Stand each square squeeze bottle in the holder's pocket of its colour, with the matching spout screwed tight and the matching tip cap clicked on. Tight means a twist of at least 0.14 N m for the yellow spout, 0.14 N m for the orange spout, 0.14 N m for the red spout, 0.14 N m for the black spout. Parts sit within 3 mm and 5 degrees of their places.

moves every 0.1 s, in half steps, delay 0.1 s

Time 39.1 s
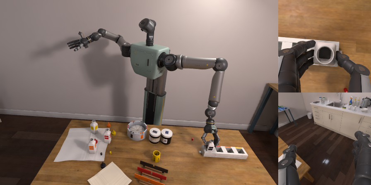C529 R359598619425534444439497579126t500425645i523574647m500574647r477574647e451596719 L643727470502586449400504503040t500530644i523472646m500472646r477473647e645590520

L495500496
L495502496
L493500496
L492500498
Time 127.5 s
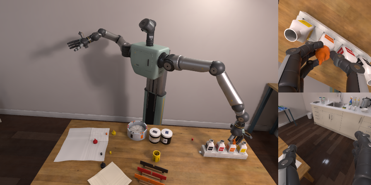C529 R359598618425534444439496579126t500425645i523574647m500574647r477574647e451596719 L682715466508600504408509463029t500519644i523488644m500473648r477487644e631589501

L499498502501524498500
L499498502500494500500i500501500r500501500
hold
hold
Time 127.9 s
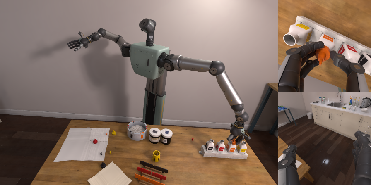C529 R359598619425534444439497579126t500425645i523574647m500574647r477574647e451596719 L682715466509600503405510470029t500519644i523490643m500473648r477487644e630589501

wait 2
Lt500489496m500518495
Lt500496499m500506499r500501500
Lt500501500m500499500r500499500
Li500499500
Lt500501500i500498500r500499500
Lm500500499r500498500
Lt500503499i500496500m500498499r500496500
Lt500508500i500487501m500494499r500489501
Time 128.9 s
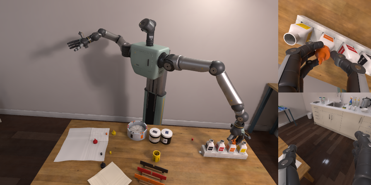C529 R359598619425534444439497579126t500425645i523574647m500574647r477574647e451596719 L682715466509600504405510470034t500522645i523488644m500471648r477485644e630589501

Lt500512500i500481502m500492499r500484501
Lt500512500i500482502m500492499r500485501
Lm500496500
Lt500505500i500494501m500499500r500495501
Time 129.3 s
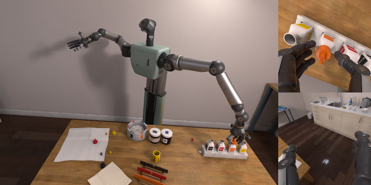C529 R359598619425534444439497579126t500425645i523574647m500574647r477574647e451596719 L682715466509600504405510470053t500533644i523470646m500463647r477469646e630589501

Lm500502500
Lm500503500
L499492502m500503500
L499474502
L498452501500496500500
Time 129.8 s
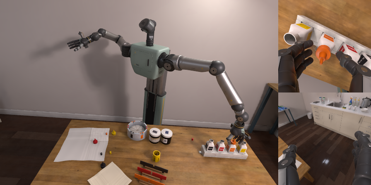C529 R359598619425534444439496579126t500425645i523574647m500574647r477574647e451596719 L682715466509600504405510470054t500536644i523466646m500464647r477466646e630588501

L494430500499480502500m500501500
L483420501498462499500
L449436504491452493500
L415462505482450489500
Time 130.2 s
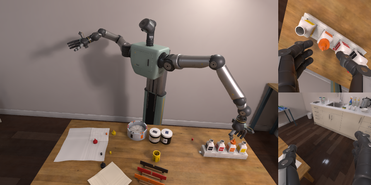C529 R359598619425534444439496579126t500425645i523574647m500574647r477574647e451596719 L680701466509600504411510456053t500536644i523466646m500465647r477466646e627577502

L396478506479456488500
L394488508479466488500
L396494508478474490500
L396498506476476491500
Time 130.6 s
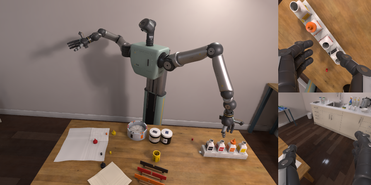C529 R359598619425534444439497579126t500425645i523574647m500574647r477574647e451596719 L660695467518598493431508428053t500536644i523466646m500466647r477466646e621560506

L395500506473474494500
L395500506469470500500
L396500506470470504500
L396500506469470508500
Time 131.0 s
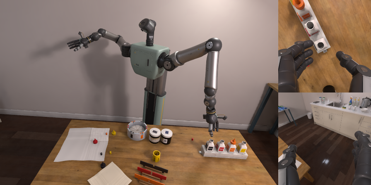C529 R359598619425534444439497579126t500425645i523574647m500574647r477574647e451596719 L636695468525594478448494415053t500536644i523466646m500466647r477466646e619555508

L399500505471470513500
L399502505476470520500
L399502505478470525500
L399500505484472529500
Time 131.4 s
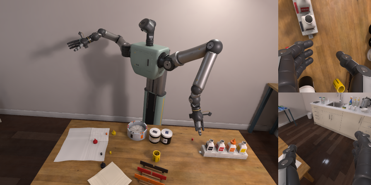C529 R359598619425534444439497579126t500425645i523574647m500574647r477574647e451596719 L613695469523590464470471409053t500536644i523466646m500466647r477466646e621558508

L399500505487472530500
L399500505489472530500
L399500505493472533500
L399500503494472536500e511548482
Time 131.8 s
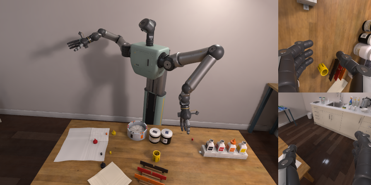C529 R359598619425534444439497579126t500425645i523574647m500574647r477574647e451596719 L590695470512590458498458409053t500536644i523466646m500466647r477466646e625566505

L399500503495472534500e507560475
L399500505497472534500e513578477
L399502505500474535500e518598482
L401502505503474534500
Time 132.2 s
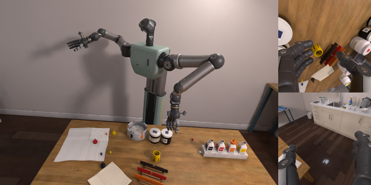C529 R359598619425534444439497579126t500425645i523574647m500574647r477574647e451596719 L567695471497590456529459414053t500536644i523466646m500466647r477466646e627580500

L416500503504476530500
L429498501503478526500e508672515
L429500503504480524500e484674514
L416504503508476525500e452640493
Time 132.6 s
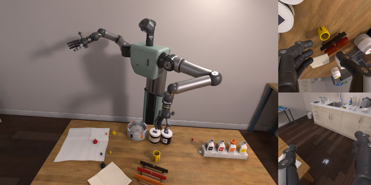C529 R359598619425534444439497579126t500425645i523574647m500574647r477574647e451596719 L548695472484589457553471420053t500536644i523466646m500466647r477466646e631612500

L403508504513472527500e428598474
L395512504518470526500e417568462
L397516504521470522500e410546458
L399520503526468518500e401526453
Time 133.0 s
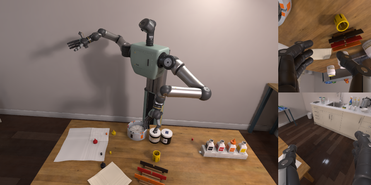C529 R359598619425534444439497579126t500425645i523574647m500574647r477574647e451596719 L527697472475589462572490431053t500536644i523466646m500466647r477466646e617636496

L400524501530466513500e396508450
L404530502531466507500e390498455
L404534502531466502500e387494460
L406540503530464498500e378490468
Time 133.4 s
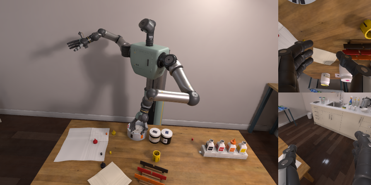C529 R359598619425534444439497579126t500425645i523574647m500574647r477574647e451596719 L504703473475594475587510452053t500536644i523466646m500466647r477466646e594639486

L408544503527464493500e380484475
L412548502525464492500e378478484
L414550503524464490500e371476495
L418552502520464487500e363474507
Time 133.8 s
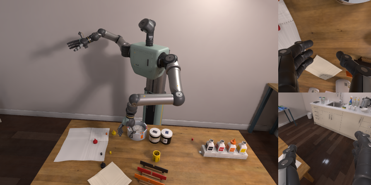C529 R359598619425534444439497579126t500425645i523574647m500574647r477574647e451596719 L484713474484598491597513480053t500536644i523466646m500466647r477466646e567636481

L427550500516468486500e368476519
L446536499508476492500e403482520
L465522498501484498500e446488516
L487510501
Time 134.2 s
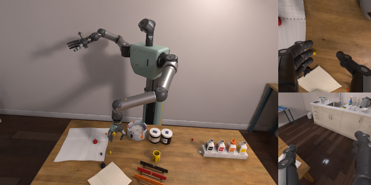C529 R358598619425534444439497579126t500425645i523574647m500574647r477574647e451597720 L467724475495600501600505505053t500536644i523466646m500466647r477466646e540631484

L502502501499498502500
hold
hold
B501500501
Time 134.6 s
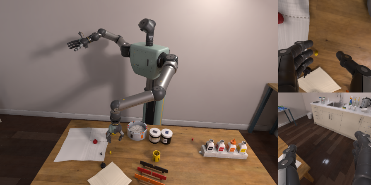C529 R359598619425534444439497579126t500425645i523574647m500574647r477574647e452597720 L466725474495600500600505508053t500536644i523466646m500466647r477466646e538630485

B507497504
B517492510
B529488517
B539485523
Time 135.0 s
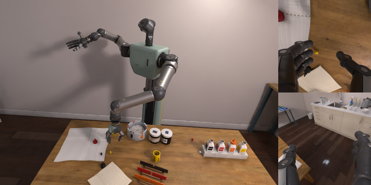C529 R357597616425534443438497578126t500425645i523574647m500574647r477574647e446597717 L465725472494600500599506510053t500536644i523466646m500466647r477466646e536631483

B546482527
B551479531
B553479532
B551480531
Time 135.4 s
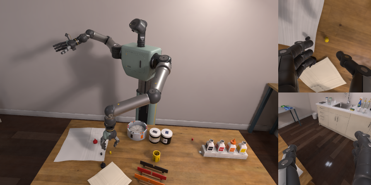C529 R337598590431534437432497573126t500425645i523574647m500574647r477574647e420596699 L457725456495600499598505518053t500536644i523466646m500466647r477466646e528631474

B547481529
L506498502 B540484525
B532487519
B523491513
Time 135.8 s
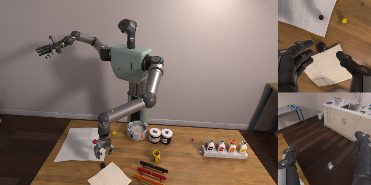C529 R320599561436535431426497567126t500425645i523574647m500574647r477574647e394597678 L451726439495600499596505526053t500536644i523466646m500466647r477466646e522631462

B511496507
hold
hold
hold
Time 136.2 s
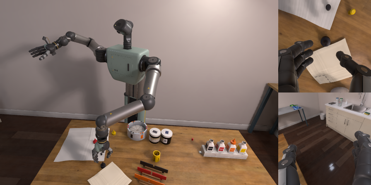C529 R316598552438534429424497565126t500425645i523574647m500574647r477574647e387597671 L450726434495600499596505529053t500536644i523466646m500466647r477466646e520631459

hold
hold
hold
hold
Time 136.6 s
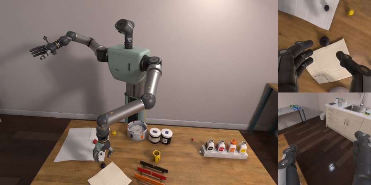C529 R316598553438534429424497565126t500425645i523574647m500574647r477574647e386597671 L451725434495600499596505529053t500536644i523466646m500466647r477466646e519631459

hold
hold
L502522501m500501500
L500548500t500496500i500504500m500504500r500504500
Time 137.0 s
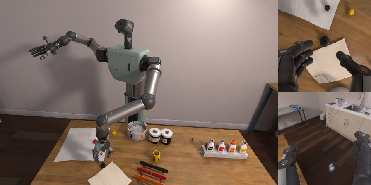C529 R317598553438534429424497565126t500425645i523574647m500574647r477574647e386597671 L451725434495600499596505529053t500536644i523466646m500466647r477466646e519631459

L499562502t500497500i500501500m500502500r500501500
L500562500t500491499i500505499m500505499r500505499
L501554502t500499500i500502500m500502500r500502500
L503540503498498501500t500496500i500502500m500503500r500502500
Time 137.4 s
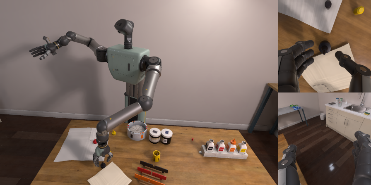C529 R316598553438534429424497565126t500425645i523574647m500574647r477574647e386597671 L450738434495600499596505529047t500532644i523469646m500468647r477468646e515636462

L503520503t500501501i500500501m500500501
L504506501
L502500499500500500500
Lm500500499
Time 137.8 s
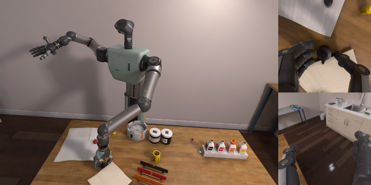C529 R316598553438534429424497565126t500425645i523574647m500574647r477574647e386597671 L450744434495600498595506529044t500531645i523470647m500470647r477470646e514639464

hold
hold
hold
L504496501
L506496502
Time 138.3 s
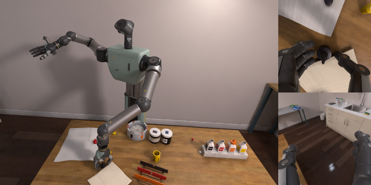C529 R316598553438534429424497565126t500425645i523574647m500574647r477574647e386597671 L450744434495600498595505529044t500531645i523470647m500470646r477470646e514639464

hold
hold
hold
L500502500t500496500i500504500m500503501r500503501
L498504499t500495500i500506500m500506501r500504501
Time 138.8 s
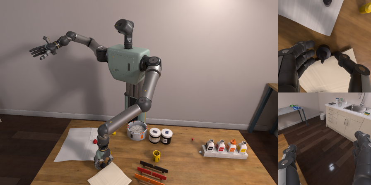C529 R316598553438534429424497565126t500425645i523574647m500574647r477574647e386597671 L451743434495600498595505529044t500531645i523470647m500470646r477470646e514639464

L500502500t500495500m500505500r500505500
Lt500495500i500506500m500506500r500506500
Lt500495500i500505500m500505500r500506500
Lt500496499i500502499m500503499r500502499
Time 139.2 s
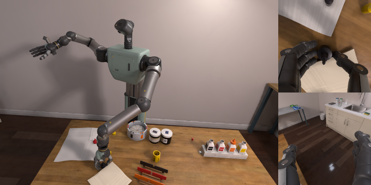C529 R316598553438534429424497565126t500425645i523574647m500574647r477574647e386597671 L450744434495600498595505530034t500526645i523476647m500475647r477475647e513640464

Lt500490497i500504498m500505498r500504498
Lt500485495i500506498m500509497r500506498
L502494501t500485494i500506498m500510497r500506498
L508474502t500486495i500506499m500514496r500506499
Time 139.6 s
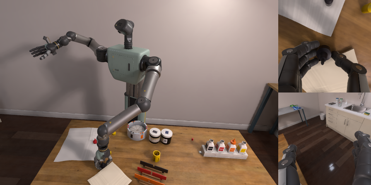C529 R316598553438534429424497565126t500425645i523574647m500574647r477574647e386597671 L450744434495600498595505529030t500522644i523481645m500475647r477481645e513640464

L520454503499496502500t500489496m500516496
L545446509492488506500t500491498i500502500r500502500e586492481
L567446515487482511500t500493498i500500501m500513497e624500487
L582442517482478514500t500494498i500499500m500512497r500499500
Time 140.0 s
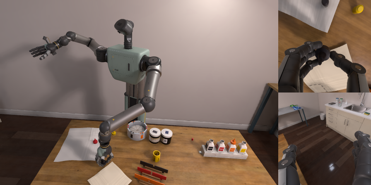C529 R316598553438534429424497565126t500425645i523574647m500574647r477574647e386597671 L454736435493600496594508533029t500520643i523486644m500473647r477486644e524637461

L586440518481476515500t500495499i500498501m500511498r500498501
L590442521481476515500t500497500i500497501m500510498r500497501
L590442521480476513500r500497501
L592446520480474513500t500497499i500498500m500509498
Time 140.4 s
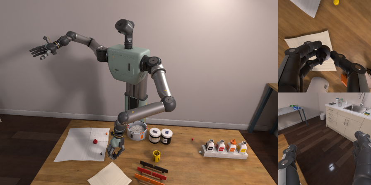C529 R317598553438534429424497565126t500425645i523574647m500574647r477574647e386597671 L473723438484597479585524547030t500521644i523485645m500474647r477484645e555635462

L596452521480474513500t500498499i500498500m500508498r500498500
L600458522480474511500
L600466522483474508500m500509498
L602472522486474504500t500494498m500509498
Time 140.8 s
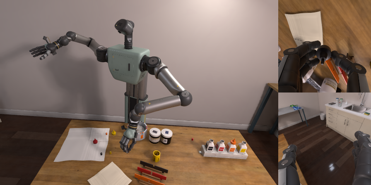C529 R316598553438534429424497565126t500425645i523574647m500574647r477574647e386597671 L493712442481590461572540557031t500523645i523482646m500475647r477482645e580628471

L602476520491476502500t500491498i500502500m500510498r500502500
L604480521496476501500t500490497m500510497
L604484521499476498500
L604490521499476496500t500493498m500510498
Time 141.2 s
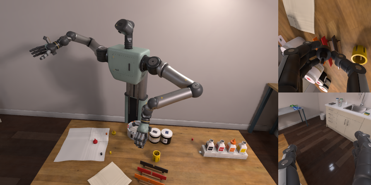C529 R317598553438534429424497565126t500425645i523574647m500574647r477574647e386597671 L516707446488587452559546567030t500522645i523483646m500475647r477483645e598618483

L604494521499476496500t500495499m500509498
L604498521499476496500t500496499i500499500r500499500
L606498522500476494500t500497499m500509498
L606498523502476494500i500498500m500508498r500498500
